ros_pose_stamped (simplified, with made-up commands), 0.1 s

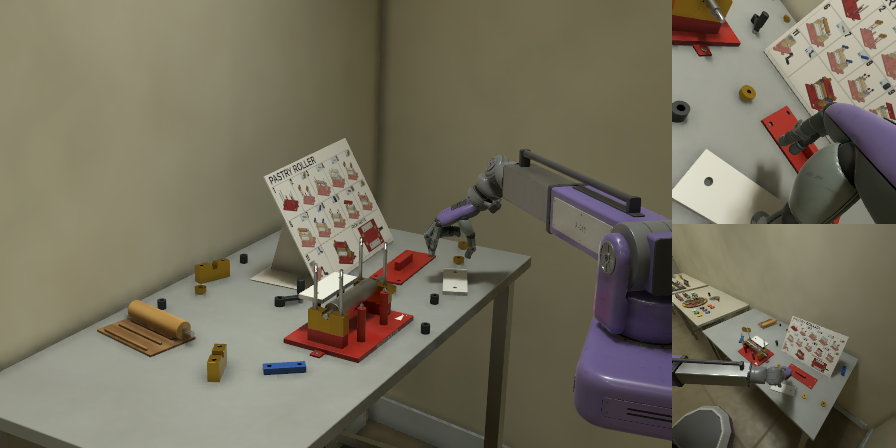R 539 -596 942, 2 -6 -100, 98 21 0, 70, tips 15 5 122, 24 90 123, 7 90 123, -8 31 78, -18 32 70. Base. Camera 6 1676 1800, 32 -89 -32, -94 -34 1
pose: {position: {x: 0.5394, y: -0.5964, z: 0.9419}, orientation: {x: 0.628, y: 0.778, z: -0.017, w: 0.024}}
gripper: {position: 0.0703}
thumb: {thumb_x: 0.0149, thumb_y: 0.0050, thumb_z: 0.1218}
index: {index_x: 0.0236, index_y: 0.0903, index_z: 0.1227}
middle: {middle_x: 0.0066, middle_y: 0.0903, middle_z: 0.1232}
ring: {ring_x: -0.0083, ring_y: 0.0314, ring_z: 0.0778}
little: {little_x: -0.0183, little_y: 0.0322, little_z: 0.0701}
base: {forward: 0.0000, left: 0.0000, turn_left: 0.000}

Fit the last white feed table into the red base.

pose: {position: {x: 0.5278, y: -0.6173, z: 0.9299}, orientation: {x: 0.618, y: 0.786, z: -0.015, w: 0.021}}
gripper: {position: 0.0708}
thumb: {thumb_x: 0.0149, thumb_y: 0.0049, thumb_z: 0.1218}
index: {index_x: 0.0236, index_y: 0.0905, index_z: 0.1231}
middle: {middle_x: 0.0067, middle_y: 0.0905, middle_z: 0.1232}
ring: {ring_x: -0.0083, ring_y: 0.0314, ring_z: 0.0775}
little: {little_x: -0.0180, little_y: 0.0325, little_z: 0.0703}
base: {forward: -0.0001, left: -0.0001, turn_left: 0.000}
